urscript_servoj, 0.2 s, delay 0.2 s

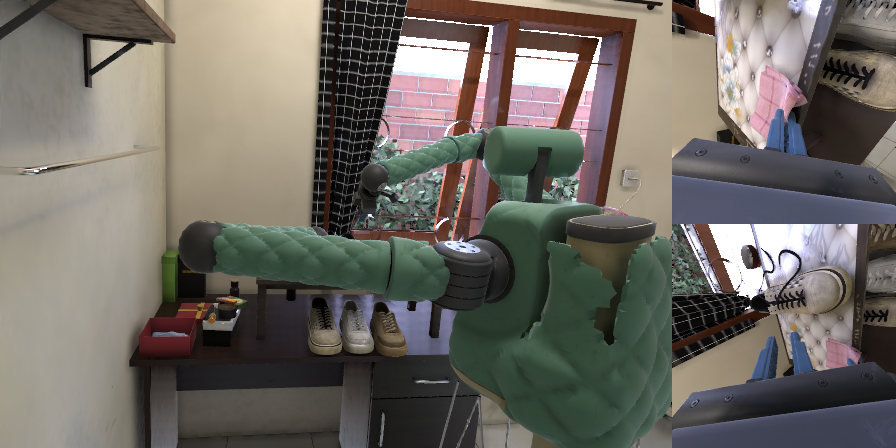R joints 125 25 -108 120 77 -95 30, 697 -23 1182, 62 -34 -71, -62 34 -71, 20. L joints 97 54 -103 124 53 -50 145, 764 145 980, 61 -35 -71, -62 35 -71, 3. Torso joints 626. Base. Camera -511 1065 1457, 76 -62 -19, -62 -78 6
servoj([2.1826, 0.4289, -1.8790, 2.0905, 1.3433, -1.6658, 0.5155]) # right
rq_move(210) # right
servoj([1.6906, 0.9510, -1.8006, 2.1583, 0.9190, -0.8706, 2.5374]) # left
rq_move(249) # left
set_torso([0.626])
set_base([0.000, 0.000, 0.0000])

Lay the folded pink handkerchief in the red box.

servoj([1.7063, 0.9508, -1.7966, 2.1532, 0.9574, -0.8800, 2.5153]) # left
rq_move(255) # left
set_base([0.000, 0.000, 0.0006])
